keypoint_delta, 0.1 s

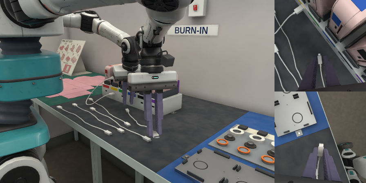R 48 275 552, 4 99 -17, -97 0 -26, 15. L -42 300 887, -8 95 30, 97 0 26, 19. Base. Camera 349, 0 28 96, 100 0 0

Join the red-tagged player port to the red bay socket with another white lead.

R500500500486500497515500504 L498516500500500500500500500 B500500500
